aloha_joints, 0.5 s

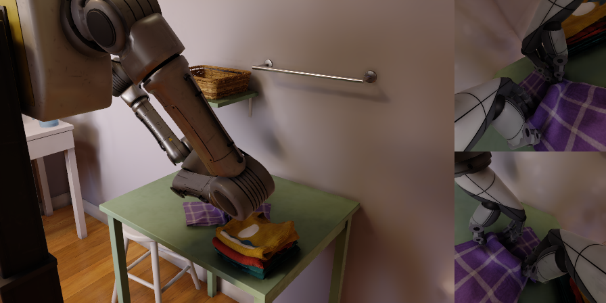R joints 17 33 -72 99 -13 -77 108, 482 -153 34, 5 7 -100, 90 -43 1, 0, tips 18 45 135, 25 57 137, 6 56 135, -11 51 131. L joints 57 18 -109 69 23 -11 54, 552 -79 17, -1 -3 -100, -40 92 -2, 44, tips 14 -20 133, 25 -80 135, 6 -81 135, -11 -80 131. Torso joints 906. Base. Camera -352 -831 662, 72 59 -36, 64 -77 0
[0.989, 0.306, -1.909, 1.212, 0.396, -0.192, 0.937, 0.42, 0.014, -0.020, 0.133, 0.025, -0.080, 0.135, 0.006, -0.081, 0.135, -0.011, -0.080, 0.131, 0.297, 0.571, -1.252, 1.731, -0.223, -1.341, 1.877, 0.00, 0.018, 0.045, 0.135, 0.025, 0.057, 0.137, 0.006, 0.056, 0.135, -0.011, 0.051, 0.131, 0.906, 0.000, 0.000, 0.000]

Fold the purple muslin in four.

[0.975, 0.304, -1.897, 1.202, 0.384, -0.185, 0.931, 0.00, 0.017, -0.055, 0.125, 0.023, -0.059, 0.131, 0.006, -0.066, 0.133, -0.011, -0.069, 0.131, 0.296, 0.571, -1.252, 1.733, -0.224, -1.342, 1.878, 0.00, 0.021, 0.077, 0.119, 0.021, 0.037, 0.128, 0.006, 0.048, 0.131, -0.012, 0.052, 0.131, 0.906, 0.000, 0.000, 0.000]
